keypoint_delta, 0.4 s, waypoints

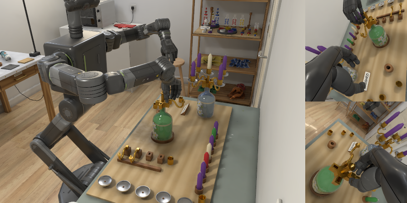R 62 573 1084, 1 100 1, 34 -2 94, 14, tips 15 31 125, 20 61 126, 3 59 125, -13 59 122, -28 56 109. L 68 515 1370, 0 100 0, -33 0 94, 47, tips 14 -16 124, 24 -78 125, 6 -77 125, -10 -40 66, -21 -39 60. Base. Camera 1571, -1 48 88, 100 2 0

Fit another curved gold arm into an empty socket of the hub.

R500462479484500490517499510t500493499i501508499m501511500r500511500l500516500 L500500500501500496498500504t500500500i500500500m500500500r500499499l500500500 B500500500
